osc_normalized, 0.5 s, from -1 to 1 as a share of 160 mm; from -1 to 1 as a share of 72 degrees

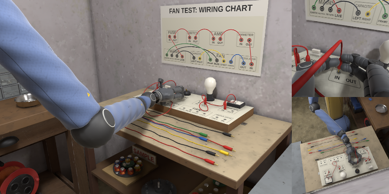R 1055 -225 81, 100 1 -8, 2 -100 9, 2, tips 0 -13 159, 15 11 159, -15 11 160. Base. Camera -93 -909 496, 75 58 -32, 60 -80 -4

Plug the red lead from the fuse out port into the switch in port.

[0.003, -0.003, -0.032, 0.000, 0.000, 0.000, 1.00, 0.000, 0.000, 0.000, 0.000, 0.000, 0.000, 0.000, 0.000, 0.000, 0.000, 0.000, 0.000]
